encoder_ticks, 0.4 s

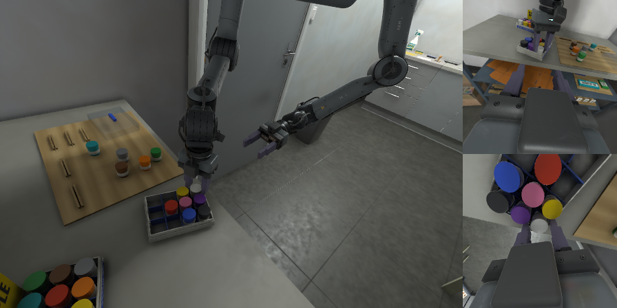R joints 6 3 14 78 -14 -84 28, 456 -340 49, 0 0 -100, -47 -88 0, 42. L joints 29 10 -116 71 48 -6 46, 332 -160 103, 57 -79 -21, -81 -59 0, 60. Torso joints 654. Base. Camera 876 -345 527, -76 16 -63, 9 99 14
2119,2080,2206,2933,1891,1090,2361,42,2377,2161,730,2852,2590,1983,2571,60,654,0,0,2048

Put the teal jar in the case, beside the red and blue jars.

2108,2073,2244,2982,1875,1052,2341,42,2377,2161,730,2852,2590,1983,2571,60,654,0,0,2048
